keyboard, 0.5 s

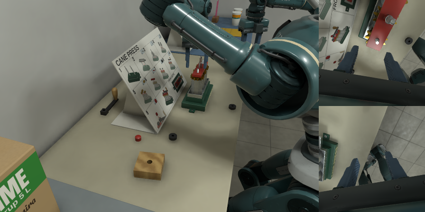R 385 376 1033, 0 100 1, 97 0 24, 54. L 134 380 872, 0 100 0, 98 0 -18, 55. Base. Camera 570, -1 55 84, 100 2 0

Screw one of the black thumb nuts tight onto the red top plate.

R> a43 f65 s84 e1 L> a43 f49 s104 q16
